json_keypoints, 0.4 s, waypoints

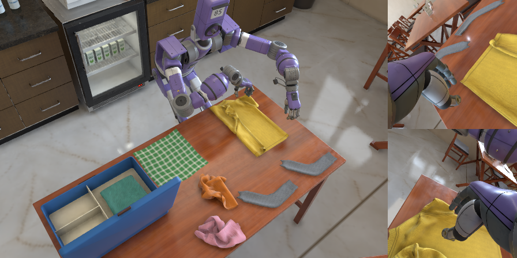R 416 56 123, 0 -1 -100, 19 98 0, 44, tips 15 17 124, 21 76 125, 4 76 125, -13 77 122. L 668 163 106, 0 0 -100, -91 41 0, 25, tips 15 -27 124, 21 -67 125, 4 -67 125, -13 -68 122. Base. Camera 1343 -1045 1486, -49 41 -77, 61 79 3
{"right": {"points": [415.0, 57.1, 243.0, 409.4, 25.1, 123.1, 421.6, 87.7, 122.8], "thumb": [15.1, 17.4, 124.3], "index": [21.4, 76.2, 125.4], "middle": [3.9, 76.2, 125.3], "ring": [-12.8, 76.6, 121.8]}, "left": {"points": [668.4, 163.7, 226.2, 647.8, 172.4, 106.2, 689.0, 153.9, 106.3], "thumb": [14.9, -26.7, 123.9], "index": [20.8, -66.9, 125.3], "middle": [3.8, -67.0, 124.9], "ring": [-12.5, -67.9, 121.6]}, "base": [0.0, 0.0, 0.000]}

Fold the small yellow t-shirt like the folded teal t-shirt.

{"right": {"points": [404.7, 145.4, 199.2, 401.9, 113.4, 79.2, 408.4, 177.2, 79.2], "thumb": [15.2, 16.8, 124.3], "middle": [3.9, 76.3, 125.3], "ring": [-12.8, 76.7, 121.8]}, "left": {"points": [702.9, 138.5, 177.1, 684.0, 141.8, 56.6, 727.6, 133.8, 57.7], "thumb": [15.0, -26.5, 124.0], "index": [20.9, -66.1, 125.3], "middle": [3.8, -66.9, 124.9], "ring": [-12.5, -67.8, 121.7]}}
